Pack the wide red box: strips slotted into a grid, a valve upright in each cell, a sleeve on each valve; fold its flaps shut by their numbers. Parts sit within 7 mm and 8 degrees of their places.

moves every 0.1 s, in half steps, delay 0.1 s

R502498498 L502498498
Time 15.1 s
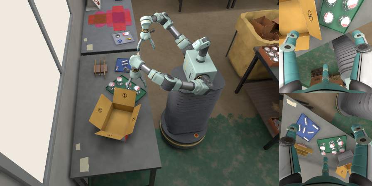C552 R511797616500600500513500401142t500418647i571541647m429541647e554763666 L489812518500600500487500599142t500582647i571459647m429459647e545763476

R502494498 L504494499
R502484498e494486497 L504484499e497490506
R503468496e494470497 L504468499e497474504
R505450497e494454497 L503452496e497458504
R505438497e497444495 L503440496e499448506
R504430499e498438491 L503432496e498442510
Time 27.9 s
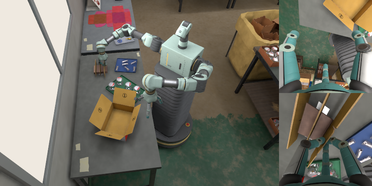C552 R410861625500600500599500512000t500491646i505504646m494504646e472781653 L514777439500600500423500564142t500582647i571459647m429459647e584729443

R514384462 L616498488
R518382440500502500500 L616498488
R524392417 L617498486
R530406400500502500500 L617498486
R532422386500502500500 L617500486
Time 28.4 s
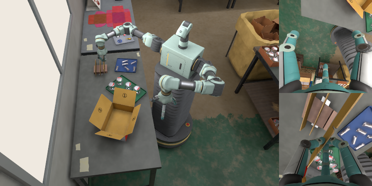C552 R412839616500600500599500511000t500491646i505504646m494504646e473778654 L537777436500600500423500564142t500582647i571459647m429459647e608729436

R536436379 L619498486
R537448373500502500500 L619498486
R539456371 L619498486
R540464369 L617498486
R540470367498502502500 L616498488
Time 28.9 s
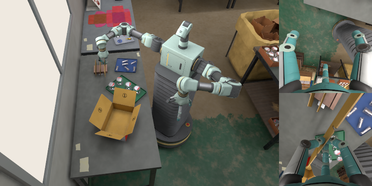C552 R419826591499600501600501510000t500491646i505504646m494504646e464773645 L562778433500600500423500564142t500582647i571459647m429459647e632731436

R540476365 L610498489
R538478365e448464410 L600498489
R538478365500502500500 L577498493
R538478365 L552498494
R538480365 L529500497
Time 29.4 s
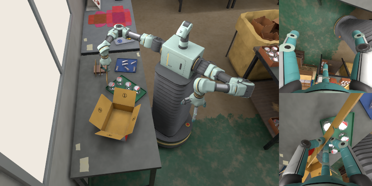C552 R428821562499600500600501509000t500491646i505504646m494504646e453766628 L584778431500600500423500564142t500582647i571459647m429459647e652736439

R538482365498502502500
R538480367
R540480367
R540480367500502500500
R540480367500502500500
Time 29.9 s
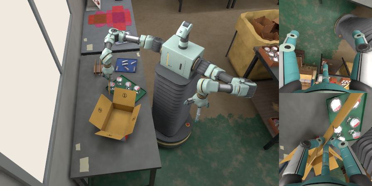C552 R435817534498600500600502507000t500491646i505504646m494504646e446760604 L587778430500600500423500564142t500582647i571459647m429459647e654737440

R538480365
R538482365498502502500
R538488365
R540494367498502502500
R540508369
